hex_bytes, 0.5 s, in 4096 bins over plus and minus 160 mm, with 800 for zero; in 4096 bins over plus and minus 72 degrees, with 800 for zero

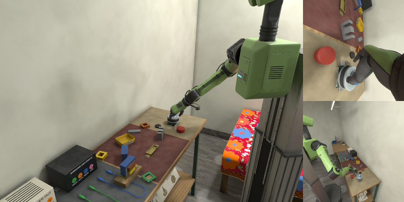R 160 733 1413, -10 84 53, -93 10 -34, 38, tips 15 10 124, 15 83 125, 6 43 75, -10 40 66. Camera 816, 0 40 92, 100 1 0

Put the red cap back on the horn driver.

A8B7D77126267555729BF800800800800800800800800800800800800
